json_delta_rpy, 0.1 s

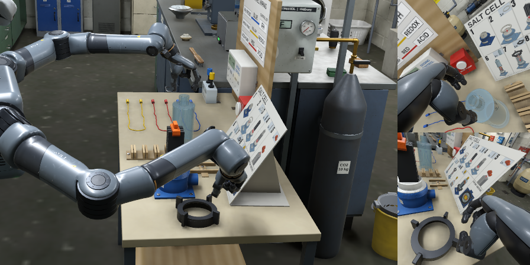R 640 -276 962, -21 30 -93, 82 57 0, 7, tips 17 30 107, 25 62 109, 6 44 75, -13 40 67. L 737 296 1080, 0 1 -100, -100 1 0, 62, tips 17 -7 124, 27 -86 124, 6 -86 125, -13 -40 66. Camera 25 -1535 1744, 36 84 -39, 93 -37 6

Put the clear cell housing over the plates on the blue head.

{"left": {"position": {"x": -1.1, "y": -0.5, "z": -10.8}, "grip": 0.55, "thumb": {"thumb_x": 0.0, "thumb_y": -2.0, "thumb_z": 0.0}, "index": {"index_x": -1.0, "index_y": 3.0, "index_z": 0.0}, "middle": {"middle_x": 0.0, "middle_y": 2.0, "middle_z": 0.0}}}
